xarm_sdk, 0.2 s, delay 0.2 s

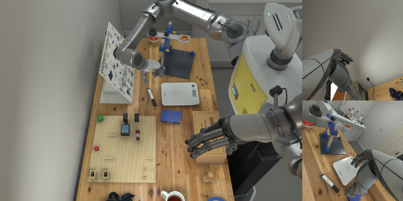R 425 -345 213, -2 1 -100, -94 -35 2, 74, tips 11 6 134, 26 96 135, 7 96 135, -10 43 71. L 384 288 659, 49 3 -87, -87 -1 -49, 104, tips 9 10 133, 25 -112 135, 6 -113 135, -11 -113 131. Base. Camera 571 541 1229, -9 -58 -81, -99 16 0
right.set_servo_cartesian([425.0, -345.3, 213.3, 179.0, 0.7, -69.6])
right.set_gripper_position(603)
right.move_thumb(11.3, 6.1, 133.9)
right.move_index(25.8, 95.8, 135.4)
right.move_middle(6.9, 95.8, 135.2)
right.move_ring(-10.4, 43.5, 71.5)
left.set_servo_cartesian([384.4, 288.0, 658.6, -150.7, 1.3, -88.4])
left.set_gripper_position(850)
left.move_thumb(8.8, 10.0, 133.1)
left.move_index(24.9, -112.4, 134.9)
left.move_middle(6.5, -112.6, 135.3)
left.move_ring(-11.3, -113.2, 131.3)
base.move(0.0, 0.0, 0.0)

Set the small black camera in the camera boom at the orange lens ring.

right.set_servo_cartesian([488.4, -274.0, 163.3, 179.9, 0.5, -80.4])
right.set_gripper_position(605)
right.move_index(25.8, 95.8, 135.0)
right.move_middle(6.9, 96.0, 135.2)
right.move_ring(-10.3, 43.2, 70.8)
left.set_servo_cartesian([384.6, 288.0, 658.7, -150.7, 1.3, -88.4])
